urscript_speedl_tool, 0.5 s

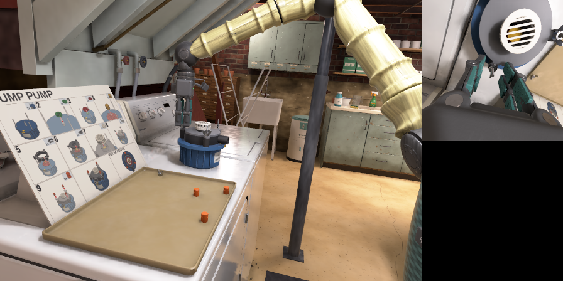R -87 191 1049, 0 100 0, -6 0 -100, 39. Camera 342, 2 24 97, 100 -7 0

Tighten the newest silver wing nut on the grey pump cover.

speedl(in_tool([0.002, 0.000, 0.001, 0.00, 0.00, -0.88]), a=5)
rq_move(166)
